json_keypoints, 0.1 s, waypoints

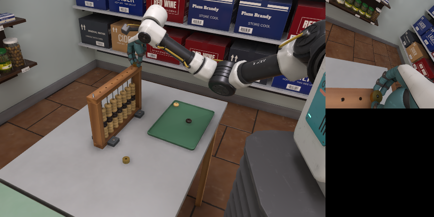R 506 -543 228, 0 1 -100, 63 -77 0, 17, tips 15 32 123, 24 64 125, 6 63 124, -10 40 61, -21 40 55. Base. Camera 340 381 650, 4 -82 -57, -100 -8 4
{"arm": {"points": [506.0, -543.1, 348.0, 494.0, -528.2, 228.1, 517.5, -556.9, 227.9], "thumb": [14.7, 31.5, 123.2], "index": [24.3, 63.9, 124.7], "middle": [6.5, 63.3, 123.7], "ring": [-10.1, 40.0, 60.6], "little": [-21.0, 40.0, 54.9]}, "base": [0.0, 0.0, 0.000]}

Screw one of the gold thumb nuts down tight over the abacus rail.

{"arm": {"points": [506.6, -543.9, 348.0, 501.0, -533.4, 228.1, 511.7, -553.0, 228.0], "thumb": [17.2, 49.0, 117.8], "index": [22.2, 54.1, 121.6], "middle": [5.4, 56.1, 121.6], "ring": [-10.1, 41.1, 57.9], "little": [-21.0, 40.1, 53.5]}, "base": [0.0, 0.0, -0.001]}
